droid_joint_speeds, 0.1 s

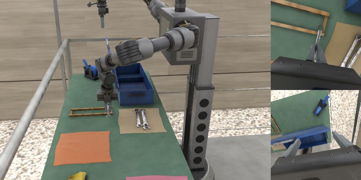R joints 140 39 -126 99 -84 36 140, 499 -353 419, 0 0 -100, 0 -100 0, 110. L joints 90 36 -117 104 -56 -3 64, 490 236 61, 0 -14 -99, -100 3 0, 10. Torso joints 781. Base. Camera 497 1580 786, -11 -90 -41, -99 12 0

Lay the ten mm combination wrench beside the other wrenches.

[0.00, -0.01, 0.00, 0.00, 0.00, 0.00, 0.01, 0.00, -0.08, 0.37, -0.02, 0.80, -0.05, -0.47, 0.29, 1.00, 0.000, 0.000, 0.000, 0.00]
